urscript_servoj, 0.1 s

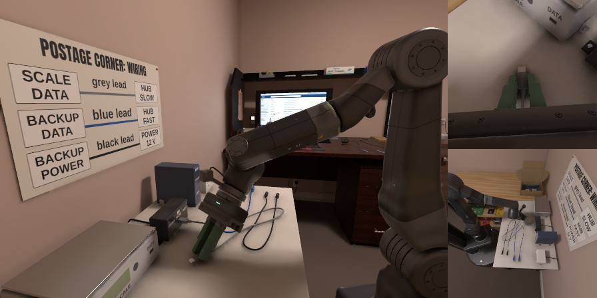R joints 11 19 92 40 46 -66, 556 -44 17, 54 37 -76, 53 -85 -3, 16. Torso joints 180. Camera 551 382 334, -11 -97 -21, -99 12 -2
servoj([0.1967, 0.3275, 1.6139, 0.7063, 0.7977, -1.1474])
rq_move(219)
set_torso([0.180])

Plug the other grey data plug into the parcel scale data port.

servoj([0.1972, 0.3296, 1.6128, 0.7070, 0.7977, -1.1485])
rq_move(255)
